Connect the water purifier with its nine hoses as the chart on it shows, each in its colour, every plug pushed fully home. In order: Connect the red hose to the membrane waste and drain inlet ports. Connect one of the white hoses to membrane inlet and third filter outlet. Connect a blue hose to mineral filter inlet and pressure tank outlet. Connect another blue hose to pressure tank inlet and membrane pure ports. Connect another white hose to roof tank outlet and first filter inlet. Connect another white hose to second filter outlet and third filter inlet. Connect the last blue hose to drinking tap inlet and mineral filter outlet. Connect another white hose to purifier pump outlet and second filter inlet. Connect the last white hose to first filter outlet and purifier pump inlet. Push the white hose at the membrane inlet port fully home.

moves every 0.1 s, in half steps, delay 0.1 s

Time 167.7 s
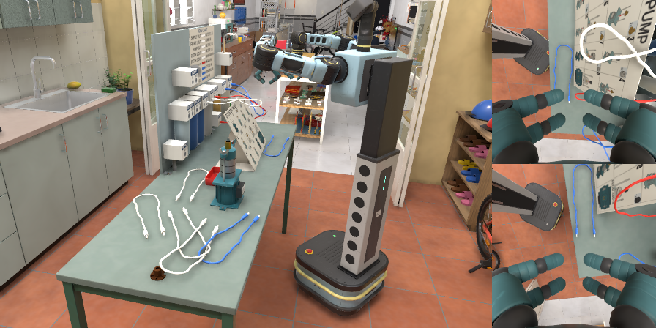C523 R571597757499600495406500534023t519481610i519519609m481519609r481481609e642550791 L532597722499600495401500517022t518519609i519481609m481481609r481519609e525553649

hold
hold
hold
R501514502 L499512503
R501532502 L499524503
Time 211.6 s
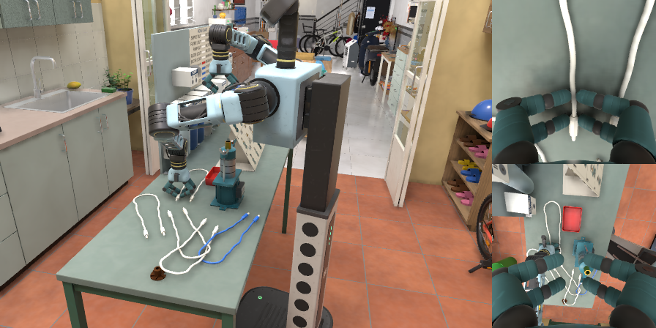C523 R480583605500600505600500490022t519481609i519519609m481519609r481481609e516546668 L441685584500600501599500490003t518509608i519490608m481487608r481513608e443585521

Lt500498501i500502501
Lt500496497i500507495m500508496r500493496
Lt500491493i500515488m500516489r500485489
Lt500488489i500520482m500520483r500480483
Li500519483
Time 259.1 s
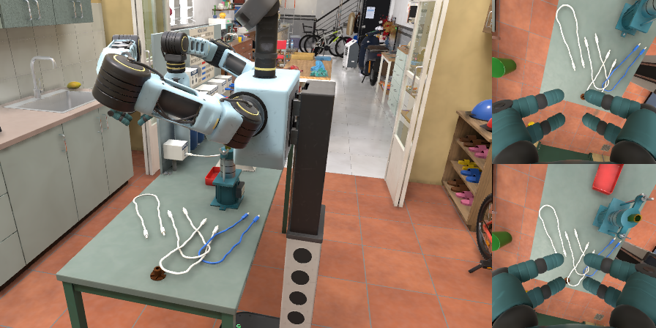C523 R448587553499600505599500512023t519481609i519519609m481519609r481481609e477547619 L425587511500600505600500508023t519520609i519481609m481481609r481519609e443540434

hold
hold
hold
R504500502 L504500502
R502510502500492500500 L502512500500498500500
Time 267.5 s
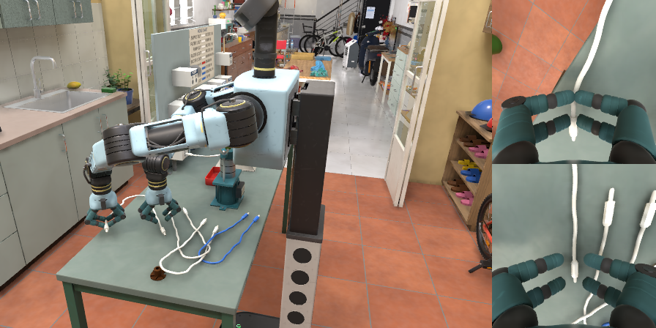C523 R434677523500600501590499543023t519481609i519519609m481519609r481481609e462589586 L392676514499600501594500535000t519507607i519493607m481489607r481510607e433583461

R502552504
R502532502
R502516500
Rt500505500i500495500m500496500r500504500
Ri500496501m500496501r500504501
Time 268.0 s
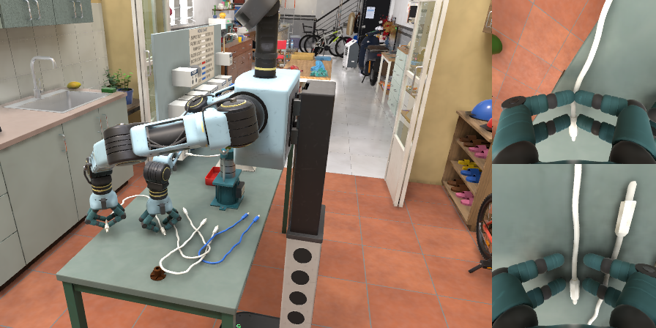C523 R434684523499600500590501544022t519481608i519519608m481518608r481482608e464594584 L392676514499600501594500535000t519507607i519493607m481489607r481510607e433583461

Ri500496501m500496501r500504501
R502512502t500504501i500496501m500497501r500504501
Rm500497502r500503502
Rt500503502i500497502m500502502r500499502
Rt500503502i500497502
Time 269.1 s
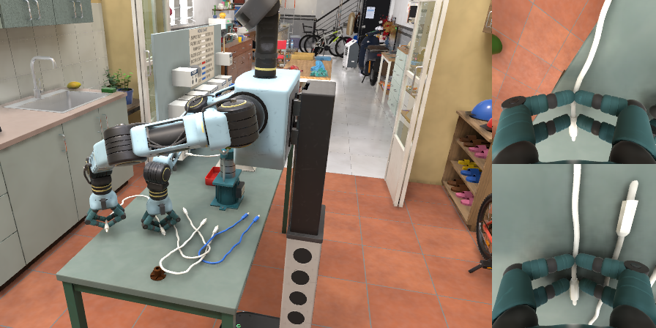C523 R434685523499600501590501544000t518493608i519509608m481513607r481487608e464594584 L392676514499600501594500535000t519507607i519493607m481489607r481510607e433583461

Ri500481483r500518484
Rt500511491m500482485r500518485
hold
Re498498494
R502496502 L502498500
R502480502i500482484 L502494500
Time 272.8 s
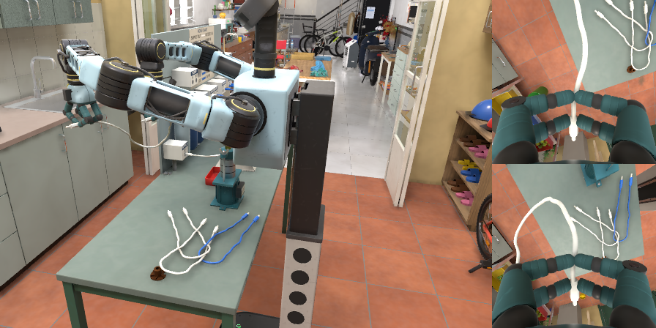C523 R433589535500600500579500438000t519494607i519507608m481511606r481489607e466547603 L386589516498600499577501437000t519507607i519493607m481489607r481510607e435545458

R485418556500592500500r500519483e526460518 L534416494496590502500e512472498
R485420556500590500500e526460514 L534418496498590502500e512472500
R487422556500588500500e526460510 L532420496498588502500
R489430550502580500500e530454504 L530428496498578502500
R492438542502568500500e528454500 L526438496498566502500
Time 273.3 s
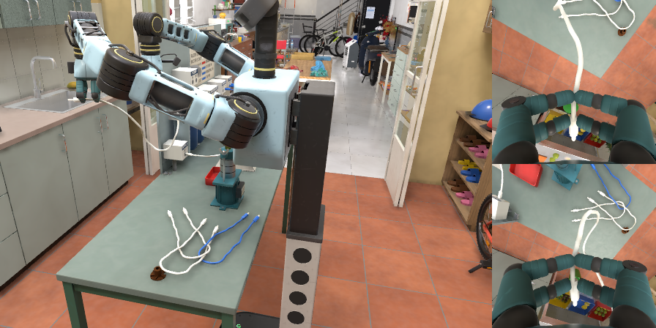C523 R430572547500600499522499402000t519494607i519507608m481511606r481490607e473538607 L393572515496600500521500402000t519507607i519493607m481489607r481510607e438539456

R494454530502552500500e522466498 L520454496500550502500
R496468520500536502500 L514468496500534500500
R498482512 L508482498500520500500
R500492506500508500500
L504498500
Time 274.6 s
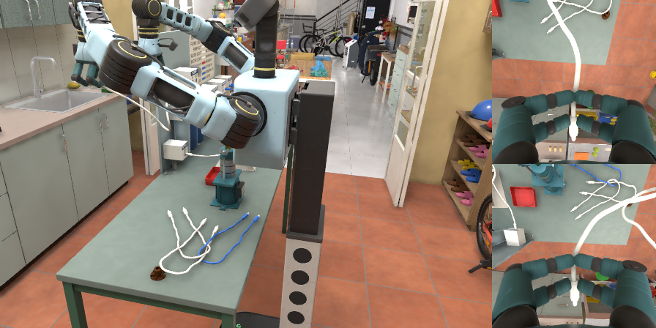C523 R428562554499600500484500401000t519494607i519507608m481511606r481490607e477531608 L396562515495600501484500401000t519507607i519493607m481489607r481510607e440535455

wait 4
L504500500
hold
B500499500
B499496501
B497491503
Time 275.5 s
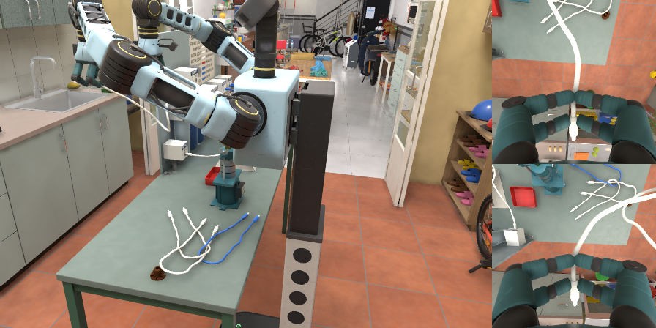C523 R428562554500600500484500401000t519494607i519507608m481511606r481490607e477531608 L396562515495600501484500401000t519507607i519493607m481489607r481510607e440535455

B494486506
B492480507
B491475509
B490470511
B488465512
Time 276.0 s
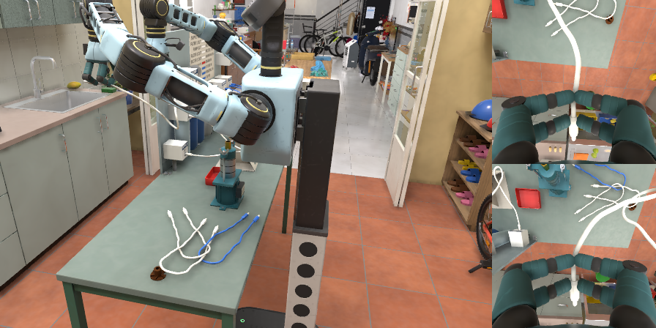C523 R433562560499600500487500401000t519494607i519507608m481511606r481490607e480531614 L403562520494600501487500401000t519507607i519493607m481489607r481510607e446535461

B486460514
B485456515
B484452517
B482449518
B481445520
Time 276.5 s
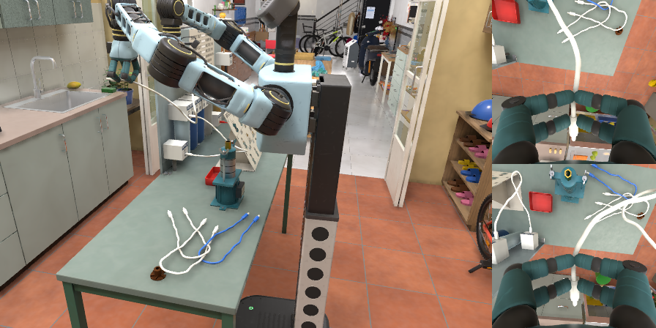C523 R443562575500600500492500400000t519494607i519507608m481511606r481490607e487531632 L415562534494600501492500400000t519507607i519493607m481489607r481510607e461535477

B480442521
B479439522
B478436522
B478434523
B477433524
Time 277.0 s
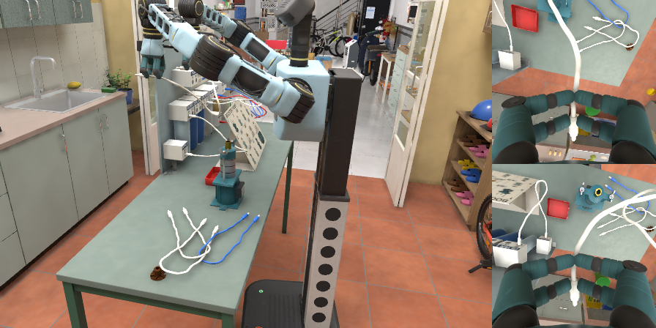C523 R457562598500600500501500400000t519494607i519507608m481511606r481490607e495531657 L432562554494600500501500400000t519507607i519493607m481489607r481510607e482536500

B477431524
B476430524
B476430525
B476431525
B477431524
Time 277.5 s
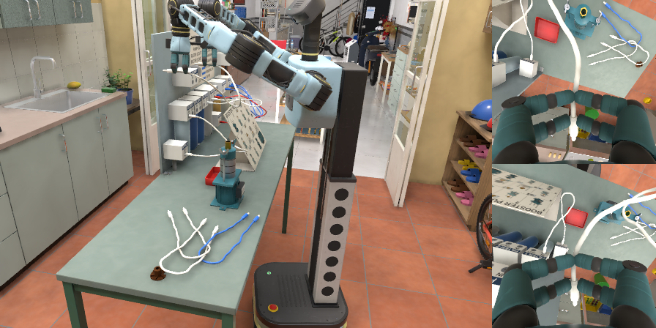C523 R470562626500600500510500400000t519494607i519507608m481511606r481490607e503531687 L449562580494600499510500400000t519507607i519493607m481489607r481510607e504536530

B477431524
B477433524
B478435523
B479437522
B479439521
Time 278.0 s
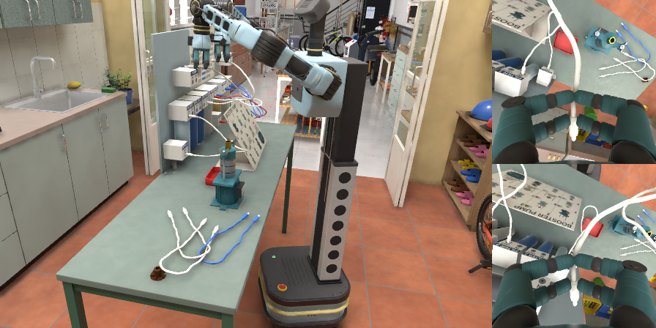C523 R479562653500600500519500402000t519494607i519507608m481511606r481490607e507531718 L463562606494600499519500402000t519507607i519493607m481489607r481510607e522536562

B480442521
B481445520
B483449518
B484453516
B485457515
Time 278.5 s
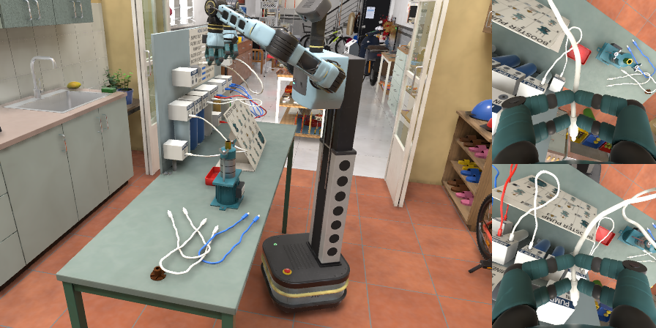C523 R486562677500600499526500403000t519494607i519507608m481511606r481490607e508531743 L473562628495600498526500403000t519507607i519493607m481489607r481510607e535536589

B486462514
B488466512
B490471510
B492476509
B493481507
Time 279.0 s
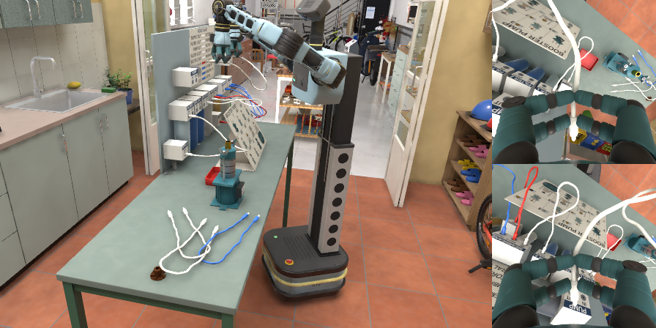C523 R489562691500600499530499405000t519494607i519507608m481511606r481490607e508531760 L478562642495600498530500405000t519507607i519493607m481489607r481510607e543536607

B495486505
B497492503
hold
hold
hold
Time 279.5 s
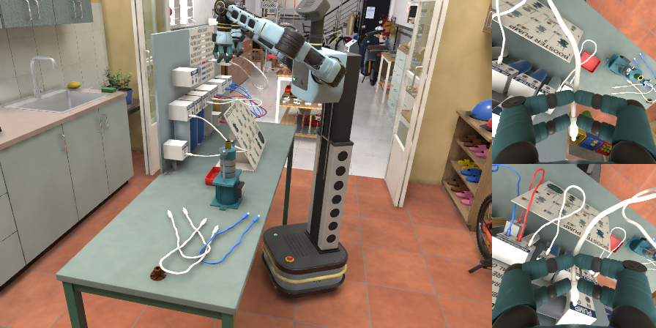C523 R489562695500600499532499405000t519494607i519507608m481511606r481490607e508531766 L479562646495600498532500405000t519507607i519493607m481489607r481510607e545536613

Lm500519484
hold
hold
hold
hold
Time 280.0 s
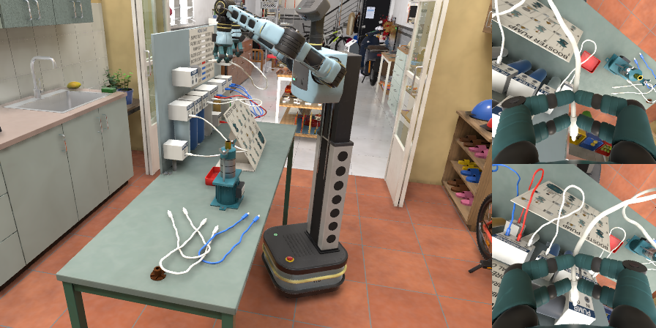C523 R490562695500600500532500405000t519494607i519507608m481511606r481490607e508531765 L479562646495600498532500405000t519507607i519493607m481489607r481510607e545536613

hold
hold
hold
R504500502 L504500502
R503512506500504500500 L504510502500506500500
R501526512500510500500 L504524502500514500500
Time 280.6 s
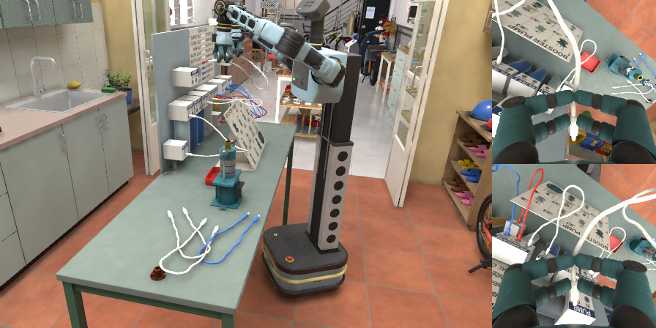C523 R489562695500600500532500405000t519494607i519507608m481511606r481490607e508531765 L479562646495600498532500405000t519507607i519493607m481489607r481510607e545536613

R498552521500520500500 L503548504500524500500
R495574531500528500500 L503570506500536500500
R493602542500538500500e489536553 L502592508500548500500
R491624550500546500500e490544561 L502606508500556500500i500518483
R489636551500550500500e492546557 L502606508500554500500
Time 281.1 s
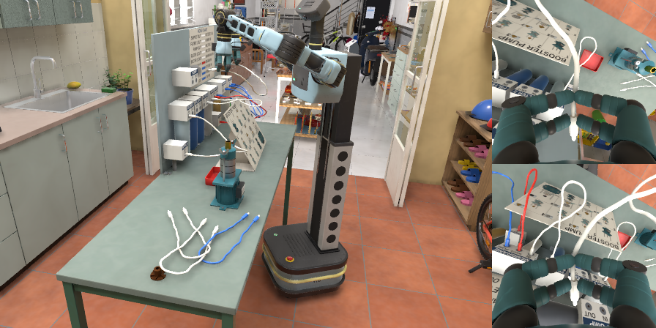C523 R488574699499600500516500401000t519494607i519507608m481511606r481490607e506536772 L479573646494600499513500401000t519507607i519493607m481489607r481510607e545541609

R484640546500550500500 L503596506500548500500
R473638529500542500500 L503574506500538500500m500519483
R462634511500534500500 L503550504500528500500
R452622492500522500500e477550479 L504528502
R444608477501514503500e477540458
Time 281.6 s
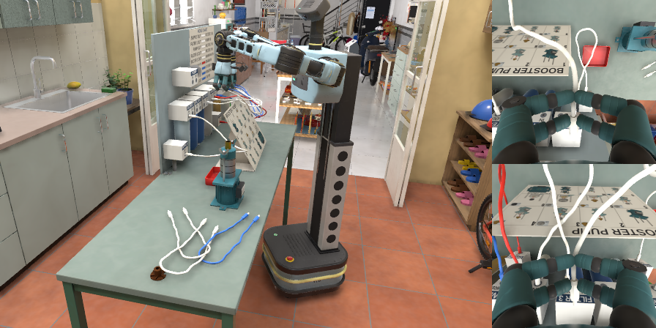C523 R483604707500600500483500401000t519494607i519507608m481511606r481490607e503547781 L479592648494600501479500402000t519507607i519493607m481489607r481510607e545550604

R445586471
R454566471
R468542478
R481524485
hold
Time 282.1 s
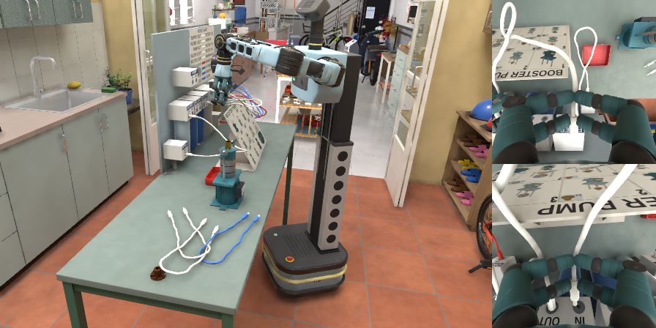C523 R473622702499600501476501403000t519494607i519507608m481511606r481490607e499554773 L479594648494600501477500403000t519507607i519494607m481489607r481510607e545551604

hold
hold
hold
hold
hold
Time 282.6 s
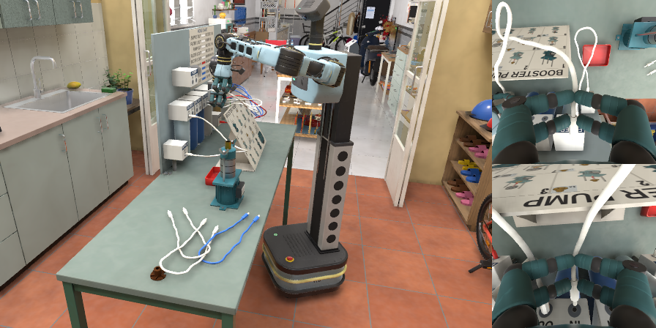C523 R471624701499600501477500403000t519494607i519507608m481511606r481490607e499555771 L479594648494600501477500403000t519507607i519494607m481489607r481510607e545551604

hold
R499498502499500497500
R495498504498500492500
R487498507496500491500
R480500507
R476500507499500497500 Lt500488490
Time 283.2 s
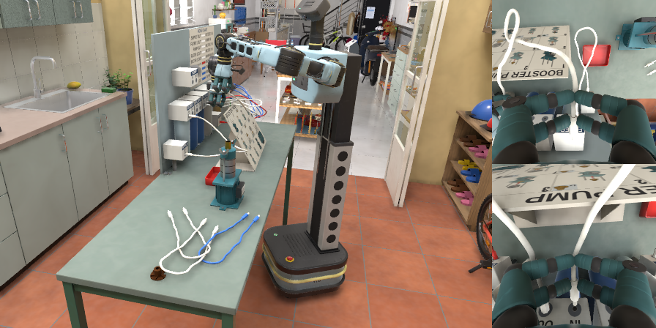C523 R470623701502600499477500403000t519494607i519507608m481511606r481490607e499556772 L480594648494600501477500403000t519507607i519494608m481489607r481510607e545551604

R476500507
R478498506
R478500506
R478500506
hold
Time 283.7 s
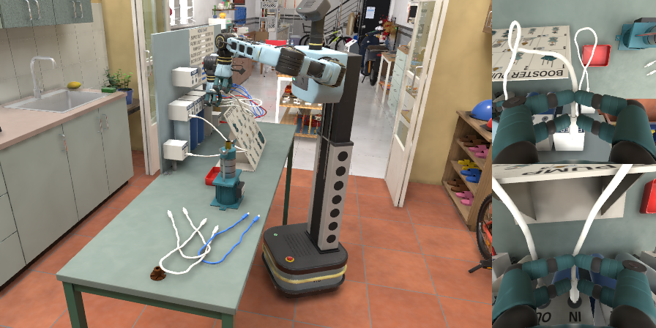C523 R466623703504600499477500403000t519494607i519507608m481511606r481489607e499557771 L480594648494600501477500403000t519507607i519494608m481489607r481510607e545551604

hold
R486500506
R483502507
R483500507m500482485
R486500506
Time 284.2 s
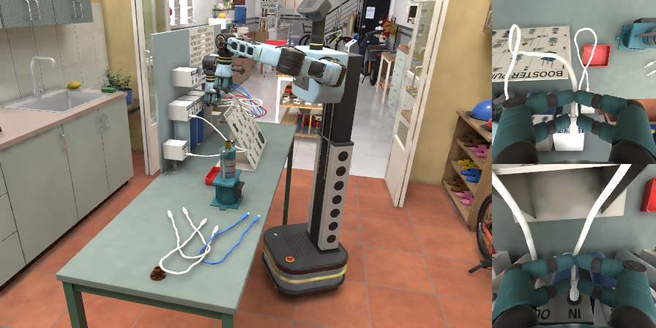C523 R464623703503600499477500403000t519494607i519507608m481511606r481489608e498558770 L480594648494600501477500403000t519507607i519494608m481489607r481510607e545551604

R486500506
Ri500481482m500482484
R483500507
hold
hold
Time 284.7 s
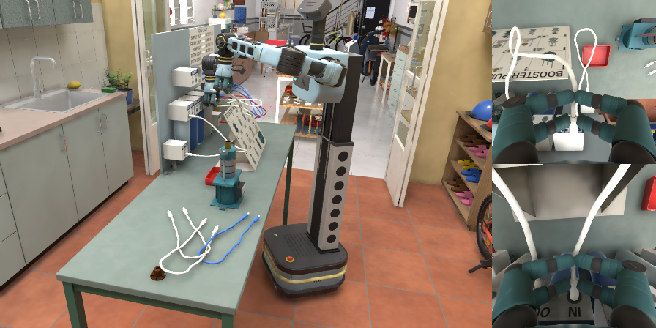C523 R464623703503600499477500403000t519494607i519507608m481511607r481489608e498558770 L480594647494600501477500403000t519507607i519494608m481489607r481510607e545551604

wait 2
R493500505
R500500504t500508493i500486486m500486488r500516486
R503500504t500498498i500498495m500496496r500505495
Rt500489501i500509500m500506501r500494500
Rt500487502i500512501m500508502r500492501
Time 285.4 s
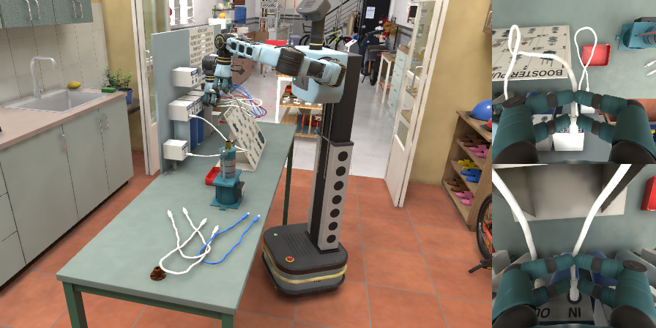C523 R464624703503600499477500403000t519492606i519508607m481511607r481488608e498558770 L479594648495600501477500403000t519507607i519493608m481489607r481510607e545551604

Rt500489503i500513503m500509503r500492502
R508494502t500495501i500509502r500495501
R515486501t500499501i500503501m500502501r500498501
R528474504
R541462508i500499500
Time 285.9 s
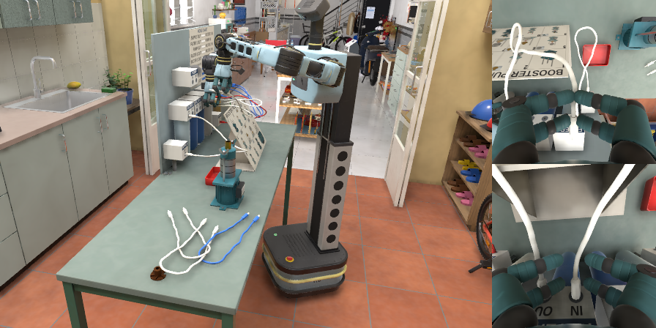C523 R465622703503600499477500403024t519480609i519520609m481520609r481480609e499557771 L479594648494600501477500403000t519507607i519493608m481489607r481510607e545551604

R560448519501500503500i500499500 L503498504
R573438533 L502496508
R582436551503500504500e527464567 L504490527e491490516
R583440570501500503500e534468580 L504482548e485486528
R572454589501500503500 L503472579e473480547
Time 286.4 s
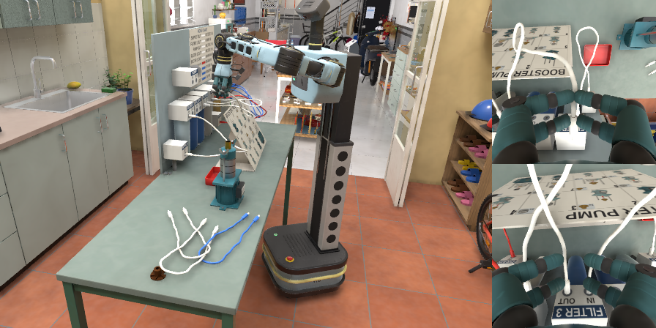C523 R478611709500600499477499403023t519481609i519519609m481520609r481480609e502552781 L480593650495600501477500403000t519507607i519493608m481489607r481510607e544550605

R560466600502500501500 L503466604e466476563
R542482602 L502468624
R528492595 L497480628
R517498573 L491510613
R511500551 L482544593i500518482
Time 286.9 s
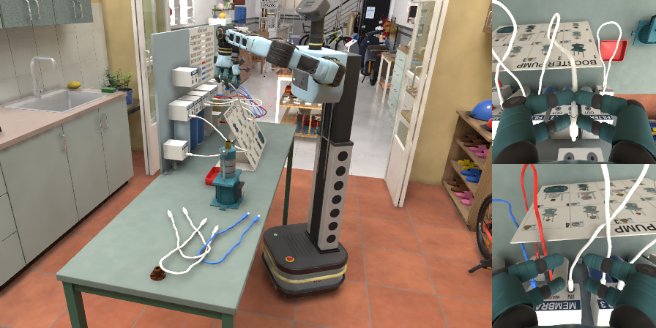C523 R488606730499600499477499403023t519481609i519519609m481520609r481480609e512551801 L479588673495600501477499403000t519507607i519493608m481489607r481510607e537546618

R506500526 L472586564e470536556
R503500511 L464618542e473550547
L459634526
L461634518
L466616513
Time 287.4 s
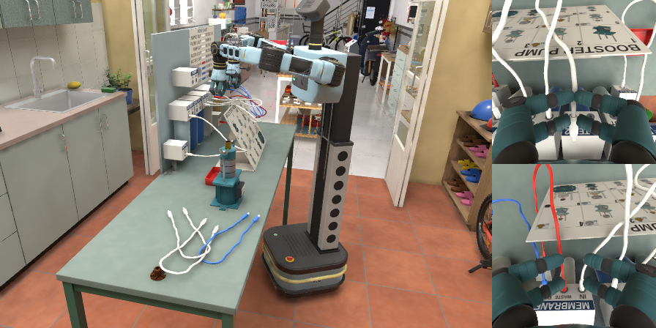C523 R489606735500600500477500403023t519481609i519519609m481520609r481480609e516553806 L472608686496600501477500403000t518507607i519493608m481489607r481510607e530553631

L475594509
L484564505
L491540500
L496520498
hold
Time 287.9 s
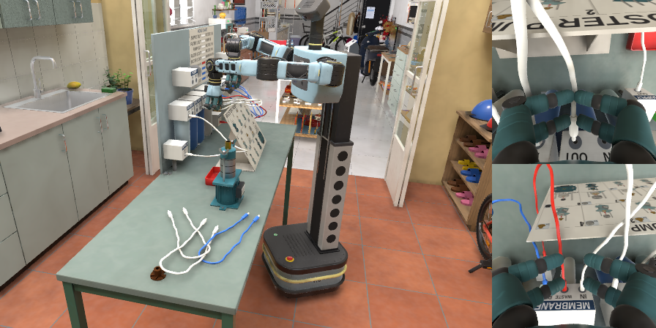C523 R489606735500600500477500403023t519481609i519519609m481520609r481480609e516553806 L467624688495600501477500403000t518507607i519493608m481489607r481510607e528563637

hold
hold
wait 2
R504498497
R502498496 L503500495
hold
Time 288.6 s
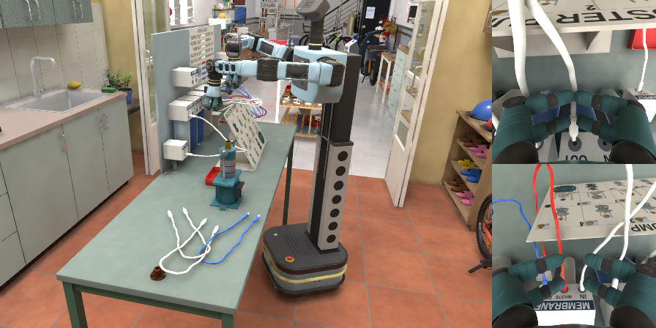C523 R489606735500600500477500403023t519481609i519519609m481520609r481480609e516553806 L466625688495600501477500403000t518507607i519493608m481489607r481510607e528564637

R502498496
hold
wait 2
L508498498
L514496496501500498500
hold
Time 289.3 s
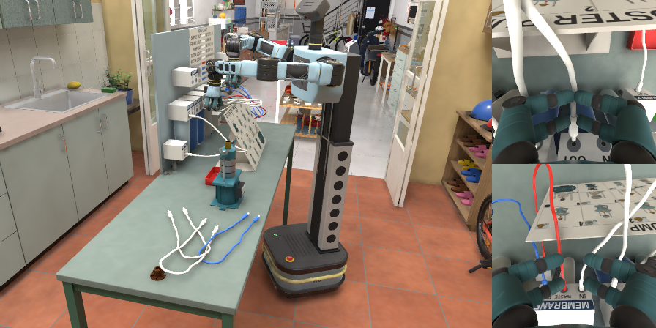C523 R488606734500600500477500403023t519481609i519519609m481520609r481480609e516553806 L467625687495600501477500403000t518507607i519493608m481489607r481510607e528564637

hold
hold
hold
hold
L501498498
L496498500
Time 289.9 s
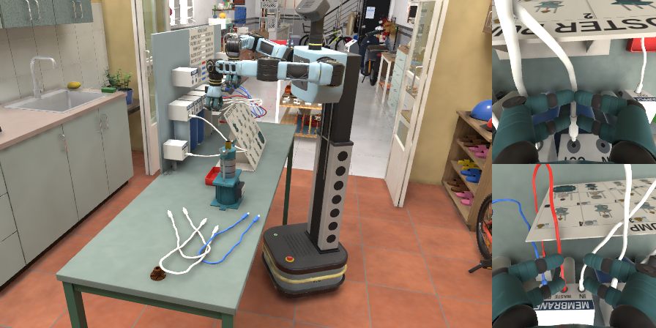C523 R488606734500600500477500403023t519481609i519519609m481520609r481480609e516553806 L468625687496600501477500403000t518507607i519493608m481489607r481510607e528564636

L489498503
L482498504
L479500505
L478500504
L480500503
